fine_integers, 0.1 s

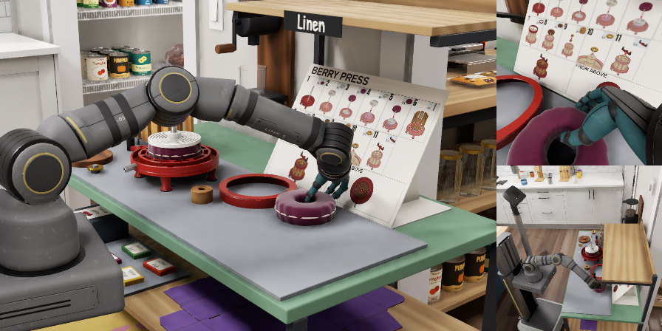R 648 95 43, -24 51 -82, 95 29 -9, 49, tips 13 8 105, 18 70 106, 4 71 105. Base. Camera -82 -1136 558, 40 87 -30, 91 -42 0
64822,9540,4299,-15637,-20589,-3782,4926,1297,849,10463,1779,6953,10561,368,7117,10513,0,0,0

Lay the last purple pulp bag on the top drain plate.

64844,9590,4040,-15642,-20599,-3779,2867,1297,1949,10463,1779,5853,10561,368,5917,10513,0,0,0
